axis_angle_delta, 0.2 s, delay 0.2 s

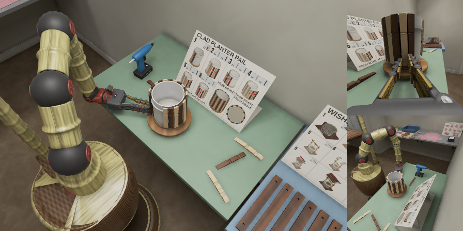R 421 81 69, 48 -88 0, -88 -48 0, 18. Base. Camera 23 -472 1001, 40 38 -83, 69 -72 0

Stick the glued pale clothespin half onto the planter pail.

position: 0.2 -0.4 0.0; gripper: 1.6
base: 0.0 0.0 0.0
